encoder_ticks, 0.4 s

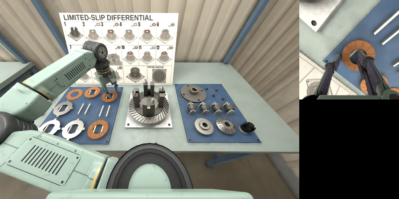R joints -81 102 82 104 76 95 110, 655 224 27, 1 0 -100, -71 71 0, 46. Torso joints 591. Base. Head 0 50. Camera 233 0 460, 64 0 -77, 0 -100 0
1123,3210,2976,3237,2917,3125,3305,46,591,0,0,2048,2049,2617

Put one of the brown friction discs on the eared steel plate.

1126,3210,2979,3233,2915,3128,3306,32,590,0,0,2048,2048,2617
